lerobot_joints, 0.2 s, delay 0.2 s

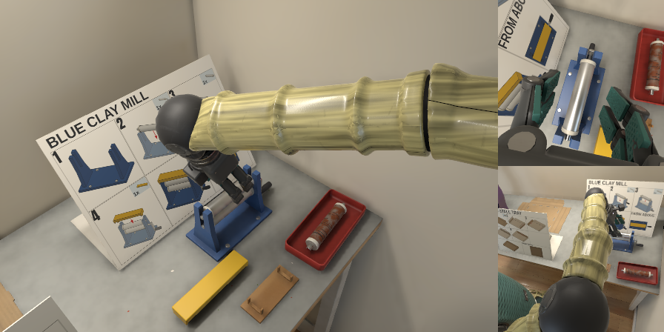R joints 132 10 57 94 105 72 117, 789 65 153, 39 -21 -90, -67 -73 -12, 68. Torso joints 429. Base. Camera 244 31 710, 72 -1 -69, -2 -100 0
{"j1.pos": 132.1, "j2.pos": 9.9, "j3.pos": 56.7, "j4.pos": 94.1, "j5.pos": 105.0, "j6.pos": 72.0, "j7.pos": 116.7, "grip.pos": 61, "t1.pos": 429.3, "forward.pos": 0.0, "left.pos": 0.0, "turn_left.pos": 0.0}

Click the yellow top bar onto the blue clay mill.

{"j1.pos": 136.6, "j2.pos": 9.3, "j3.pos": 58.8, "j4.pos": 101.1, "j5.pos": 108.8, "j6.pos": 75.4, "j7.pos": 120.9, "grip.pos": 61, "t1.pos": 429.2, "forward.pos": -0.2, "left.pos": 0.0, "turn_left.pos": 0.0}
